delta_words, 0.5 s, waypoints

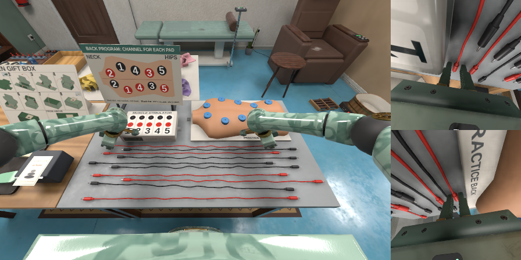R 356 577 357, 58 82 -1, 1 1 100, 14. L -401 577 356, -51 86 0, -1 0 -100, 21. Base. Head 0 53. Camera 592, 0 79 61, 100 0 0

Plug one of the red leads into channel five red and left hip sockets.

R up 14 away 3 tipaway 1 cw 1 tipleft 1 close 14 L right 9 up 11 away 3 tipright 1 close 21 B500500500
